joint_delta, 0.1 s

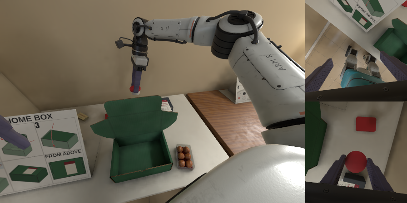R joints 115 26 -117 61 -53 81 129, 596 -179 239, 4 21 -98, 98 -20 0, 57. L joints 151 44 -109 116 -41 96 -84, 297 176 366, -1 -1 -100, 49 -87 0, 128. Torso joints 390. Base. Head -29 40. Camera 145 -40 528, 67 -37 -64, -48 -88 0

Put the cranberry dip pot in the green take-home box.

R500503500502500500499490 L500498500499500499501500 B500500453
